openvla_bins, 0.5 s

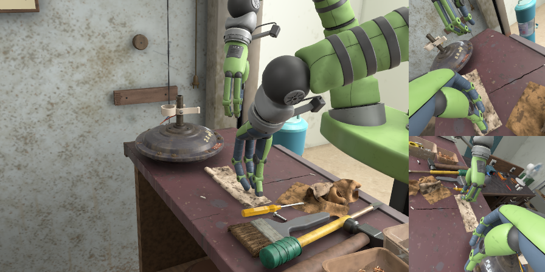R 77 -67 1022, 1 89 45, -31 43 -85, 28, tips 15 20 147, 23 62 144, 6 62 144. L 99 97 829, 2 95 30, 45 26 -85, 15, tips 15 -27 146, 23 -56 143, 6 -57 143. Camera 430, 2 -93 -37

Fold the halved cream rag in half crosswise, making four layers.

128 128 128 128 128 128 60 128 128 128 128 128 128 128 128 128 128 135 131 128 128 128 35 128 132 128 128 127 129 128 128 128
